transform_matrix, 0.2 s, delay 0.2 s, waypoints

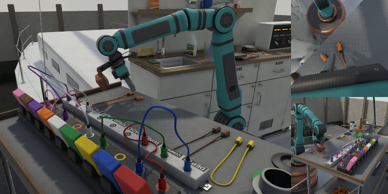R 483 -400 65, -28 38 -88, 81 59 0, 28. Camera 1389 131 436, -83 -42 -37, -46 89 0
matrix: -0.520 0.806 -0.282 0.483 0.710 0.592 0.383 -0.400 0.476 -0.001 -0.880 0.065; gripper: 0.028

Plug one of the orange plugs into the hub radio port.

matrix: -0.552 0.780 -0.296 0.469 0.689 0.626 0.364 -0.382 0.469 -0.003 -0.883 0.023
